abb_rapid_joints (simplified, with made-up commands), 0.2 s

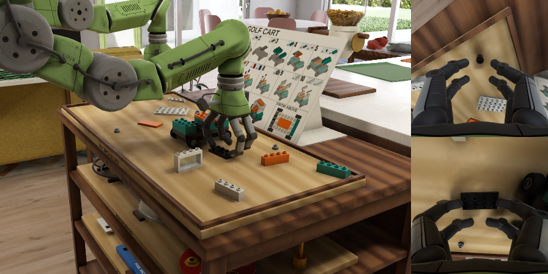R joints -6 8 39 59 130 135 39, 555 -151 24, 0 0 -100, -11 99 0, 54, tips 19 -35 134, 18 35 133, -18 18 129, -18 -18 129. L joints 16 31 41 23 141 117 -85, 626 353 58, 0 0 -100, 87 -50 0, 38, tips 18 27 147, 18 -27 146, -18 -27 147, -18 27 147. Torso joints 755. Base. Camera -14 -950 404, 50 80 -34, 85 -53 1
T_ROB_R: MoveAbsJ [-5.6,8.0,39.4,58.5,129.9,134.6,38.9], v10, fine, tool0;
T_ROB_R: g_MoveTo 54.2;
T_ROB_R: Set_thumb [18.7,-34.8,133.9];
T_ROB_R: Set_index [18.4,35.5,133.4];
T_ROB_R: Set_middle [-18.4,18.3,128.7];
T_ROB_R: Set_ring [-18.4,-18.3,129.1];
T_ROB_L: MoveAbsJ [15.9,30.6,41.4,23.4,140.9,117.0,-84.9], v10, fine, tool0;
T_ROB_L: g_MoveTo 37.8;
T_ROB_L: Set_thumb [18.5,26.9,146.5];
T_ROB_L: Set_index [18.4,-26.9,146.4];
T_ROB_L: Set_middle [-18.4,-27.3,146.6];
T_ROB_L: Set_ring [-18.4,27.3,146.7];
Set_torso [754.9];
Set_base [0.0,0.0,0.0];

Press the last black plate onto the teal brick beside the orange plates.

T_ROB_R: MoveAbsJ [-5.7,7.2,42.7,58.3,127.0,138.5,36.3], v80, fine, tool0;
T_ROB_R: g_MoveTo 39.4;
T_ROB_R: Set_thumb [18.7,-29.8,132.4];
T_ROB_R: Set_index [18.4,27.6,131.7];
T_ROB_R: Set_middle [-18.4,17.8,128.5];
T_ROB_R: Set_ring [-18.4,-17.9,128.8];
T_ROB_L: MoveAbsJ [15.9,30.3,41.8,23.5,140.8,117.2,-85.0], v10, fine, tool0;
T_ROB_L: Set_thumb [18.5,26.8,146.6];
T_ROB_L: Set_index [18.4,-27.0,146.3];
T_ROB_L: Set_middle [-18.4,-27.4,146.6];
T_ROB_L: Set_ring [-18.4,27.5,146.6];
Set_base [-0.1,0.1,0.0];
